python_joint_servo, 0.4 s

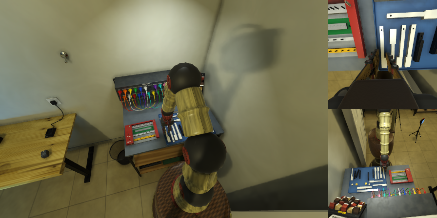R joints 20 15 40 105 0 20 -2, 455 -155 68, 0 0 -100, -33 -95 0, 23. Torso joints 276. Base. Camera 42 147 963, 54 -36 -76, -55 -84 0
arm.servo_j([0.353, 0.256, 0.695, 1.829, 0.007, 0.356, -0.027])
arm.gripper.move(0.023)
torso.move(0.276)
base.move(0.000, 0.000, 0.000)

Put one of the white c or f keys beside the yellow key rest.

arm.servo_j([0.355, 0.279, 0.703, 1.814, 0.007, 0.340, -0.029])
